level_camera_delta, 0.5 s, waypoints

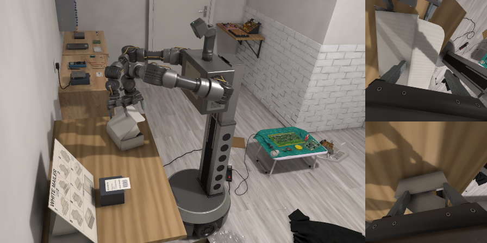R -325 1058 1676, 20 93 -31, 84 0 54, 84. L -211 962 1606, 17 98 11, 82 -20 54, 98. Base. Camera 1139, 4 53 85, 100 -8 0

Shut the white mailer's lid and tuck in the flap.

R500516501502500501500 L485504491500500499470 B500500501
